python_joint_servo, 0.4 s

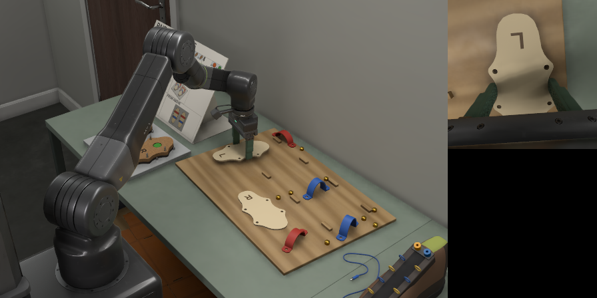R joints -26 70 49 0 61 -141, 698 243 31, 0 0 -100, 22 98 0, 79. Torso joints 496. Base. Camera -298 -968 1071, 50 66 -55, 79 -61 -1
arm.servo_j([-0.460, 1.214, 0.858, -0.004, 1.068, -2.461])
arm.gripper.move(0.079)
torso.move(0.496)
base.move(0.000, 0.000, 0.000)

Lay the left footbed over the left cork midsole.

arm.servo_j([-0.464, 1.186, 0.870, -0.005, 1.083, -2.456])
arm.gripper.move(0.069)
